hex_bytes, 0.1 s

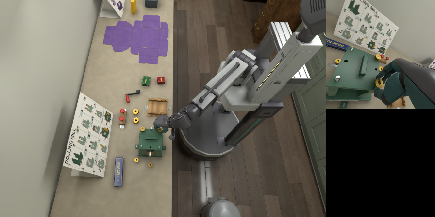R 59 1193 491, 2 100 -2, -89 2 46, 17, tips 15 32 121, 24 65 123, 6 63 122, -8 28 67, -16 30 58. Base. Camera 1370, 6 88 47, 100 -6 0

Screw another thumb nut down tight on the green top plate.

80A8058047FF812AA4F8A7F37B381A80D83380D80080C80D80280F815800800800800800800
